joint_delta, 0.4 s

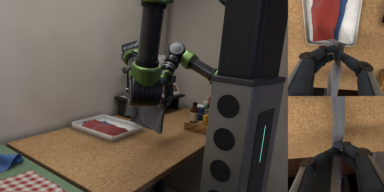R joints -19 -23 139 40 -102 115, 275 -83 987, 1 0 -100, 13 -99 0, 0, tips 0 -3 141, 12 3 143, -12 6 145. L joints -34 6 111 23 -84 132, 458 -64 987, 16 4 -99, 13 -99 -2, 0, tips 0 7 143, 12 -7 144, -12 -10 145. Torso joints 715. Base. Camera -419 752 1226, 69 -70 -19, -71 -71 6

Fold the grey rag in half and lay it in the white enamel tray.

R514419546490512468501t500511494i500493497m500487494 L444477521477519558500t500485492i500511495m500514494 B500500500
